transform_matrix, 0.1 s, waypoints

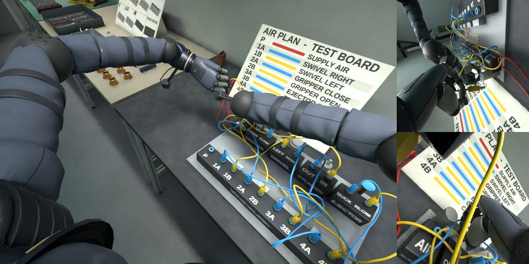R 661 35 54, 26 -25 -93, 93 -20 31, 0, tips 17 37 106, 19 52 108, 6 44 66, -10 42 58, -22 41 53. L 642 177 152, 65 -61 -45, 68 73 -1, 0, tips 16 -38 107, 19 -50 108, 7 -45 63, -10 -43 55, -22 -42 50. Base. Head 26 49. Camera 120 34 529, 59 29 -75, 44 -90 0
right matrix: 0.267 0.928 0.258 0.661 0.946 -0.202 -0.253 0.035 -0.182 0.312 -0.932 0.054; gripper: 0.000; thumb: 0.017 0.037 0.106; index: 0.019 0.052 0.108; middle: 0.006 0.044 0.066; ring: -0.010 0.042 0.058; little: -0.022 0.041 0.053
left matrix: -0.334 0.680 0.652 0.642 0.300 0.733 -0.610 0.177 -0.893 -0.008 -0.449 0.152; gripper: 0.000; thumb: 0.016 -0.038 0.107; index: 0.019 -0.050 0.108; middle: 0.007 -0.045 0.063; ring: -0.010 -0.043 0.055; little: -0.022 -0.042 0.050
base: 0.000 0.000 0.000
head: 0.452 0.852

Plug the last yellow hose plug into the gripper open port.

right matrix: 0.267 0.929 0.258 0.661 0.946 -0.202 -0.252 0.035 -0.182 0.312 -0.933 0.055; thumb: 0.017 0.033 0.106; index: 0.018 0.060 0.107; middle: 0.006 0.043 0.071; ring: -0.010 0.042 0.063; little: -0.021 0.040 0.056
left matrix: -0.334 0.680 0.652 0.643 0.301 0.733 -0.610 0.177 -0.893 -0.008 -0.450 0.152; gripper: 0.001; thumb: 0.018 -0.049 0.101; index: 0.021 -0.041 0.102; ring: -0.010 -0.044 0.056; little: -0.021 -0.042 0.051
head: 0.442 0.851
